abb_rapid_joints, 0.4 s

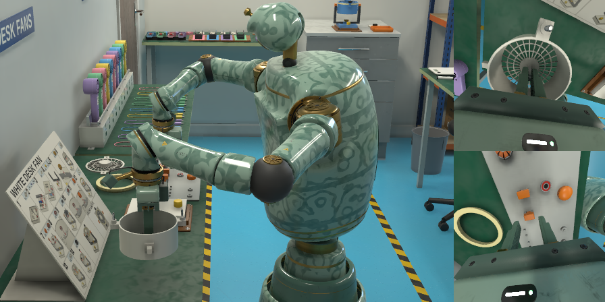R joints 96 66 -97 123 111 -97 7, 423 -290 60, 0 0 -100, -99 16 0, 38. L joints 93 60 -77 102 126 -118 79, 509 330 137, 1 0 -100, -4 -100 0, 7. Torso joints 245. Base. Camera 577 1683 807, -17 -93 -33, -98 17 1
T_ROB_R: MoveAbsJ [95.8,66.0,-96.7,122.8,110.8,-97.1,6.5], vmax, fine, tool0;
T_ROB_R: g_MoveTo 37.9;
T_ROB_L: MoveAbsJ [93.0,59.9,-76.8,102.2,126.3,-118.2,78.9], vmax, fine, tool0;
T_ROB_L: g_MoveTo 7.1;
Set_torso [245.5];
Set_base [0.0,0.0,0.0];

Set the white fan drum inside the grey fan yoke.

T_ROB_R: MoveAbsJ [95.8,66.1,-96.7,122.8,110.8,-97.1,6.5], vmax, fine, tool0;
T_ROB_L: MoveAbsJ [100.6,53.2,-81.3,112.9,133.5,-120.3,96.7], vmax, fine, tool0;
T_ROB_L: g_MoveTo 0.0;
